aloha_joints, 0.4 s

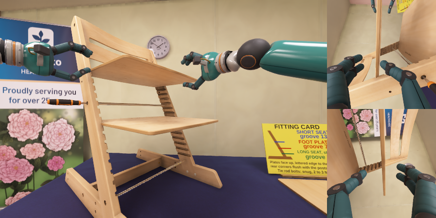R joints 67 61 -36 94 36 -26 42, 698 -201 513, 91 40 2, -2 -1 100, 67, tips 0 -43 145, 12 42 147, -12 42 146. L joints 109 66 -107 71 43 35 68, 689 157 511, 58 -81 0, 1 1 -100, 38, tips 0 5 144, 12 -51 147, -12 -48 147. Torso joints 483. Base. Head -11 0. Camera 196 -16 373, 98 -18 0, -18 -98 0
[1.898, 1.146, -1.862, 1.243, 0.751, 0.609, 1.186, 0.30, 0.000, 0.005, 0.144, 0.012, -0.051, 0.147, -0.012, -0.048, 0.147, 1.167, 1.062, -0.621, 1.644, 0.637, -0.459, 0.733, 0.53, 0.000, -0.043, 0.145, 0.012, 0.042, 0.147, -0.012, 0.042, 0.146, 0.483, 0.000, 0.000, 0.000, -0.184, 0.000]

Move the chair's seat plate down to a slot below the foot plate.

[1.909, 0.978, -1.886, 1.073, 0.791, 0.611, 1.209, 0.30, 0.000, 0.005, 0.144, 0.012, -0.051, 0.147, -0.012, -0.048, 0.147, 1.323, 0.921, -0.734, 1.368, 0.689, -0.379, 0.637, 0.53, 0.000, -0.043, 0.145, 0.012, 0.042, 0.147, -0.012, 0.042, 0.146, 0.483, 0.000, 0.000, 0.000, -0.181, 0.001]
